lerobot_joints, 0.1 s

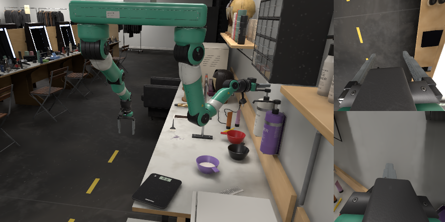R joints 44 9 117 -21 -42 17, 340 -607 446, 53 -84 -7, -85 -53 0, 0. L joints 0 48 7 0 -55 0, 420 200 60, 0 0 -100, 0 -100 0, 80. Torso joints 508. Base. Camera -1072 -260 782, 93 12 -35, 14 -99 3
{"right_j1.pos": 44.0, "right_j2.pos": 9.4, "right_j3.pos": 116.8, "right_j4.pos": -20.7, "right_j5.pos": -42.2, "right_j6.pos": 16.8, "right_grip.pos": 0, "left_j1.pos": 0.0, "left_j2.pos": 47.9, "left_j3.pos": 7.0, "left_j4.pos": 0.0, "left_j5.pos": -54.8, "left_j6.pos": 0.0, "left_grip.pos": 100, "t1.pos": 507.9, "forward.pos": 0.0, "left.pos": 0.0, "turn_left.pos": 0.0}

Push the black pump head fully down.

{"right_j1.pos": 44.2, "right_j2.pos": 9.0, "right_j3.pos": 114.8, "right_j4.pos": -21.3, "right_j5.pos": -39.8, "right_j6.pos": 17.8, "right_grip.pos": 1, "left_j1.pos": 0.0, "left_j2.pos": 47.9, "left_j3.pos": 6.9, "left_j4.pos": 0.0, "left_j5.pos": -54.8, "left_j6.pos": 0.0, "left_grip.pos": 100, "t1.pos": 508.0, "forward.pos": -0.1, "left.pos": 0.1, "turn_left.pos": 0.0}
